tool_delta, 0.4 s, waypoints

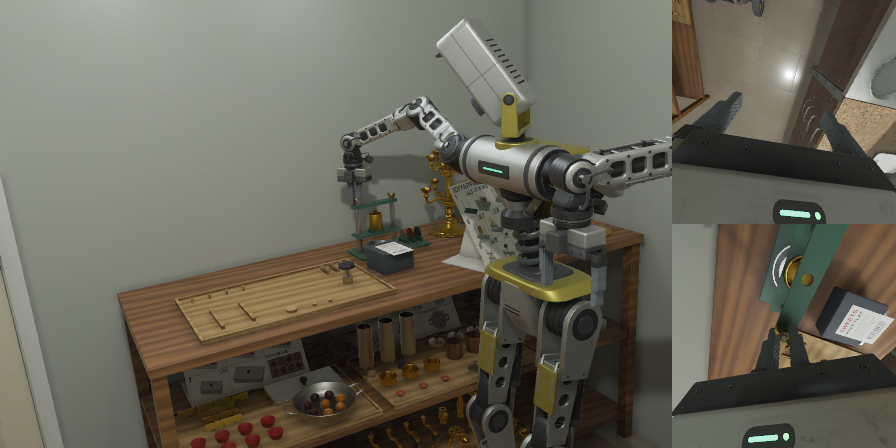R 21 572 2228, 0 100 0, 87 0 -50, 14. L 379 475 1097, 0 100 0, 42 0 -91, 110. Base. Camera 774, -2 28 96, 100 9 0

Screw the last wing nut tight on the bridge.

R499499500501500598529 L500500500 B500500500
